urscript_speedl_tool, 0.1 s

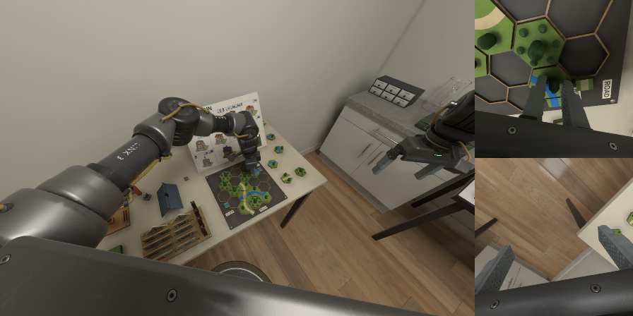R 484 393 272, 0 100 0, -99 0 16, 110. L 75 638 461, 17 99 1, -6 0 100, 20. Base. Head 9 50. Camera 672, 0 77 64, 100 0 0

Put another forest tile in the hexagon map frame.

speedl(in_tool([0.000, 0.000, 0.000, 0.00, 0.00, 0.00]), a=5) # right
rq_move(0) # right
speedl(in_tool([-0.023, -0.001, -0.131, 0.03, 0.02, 0.09]), a=5) # left
rq_move(208) # left
set_base([0.000, 0.000, 0.00])
set_head([0.00, 0.00])
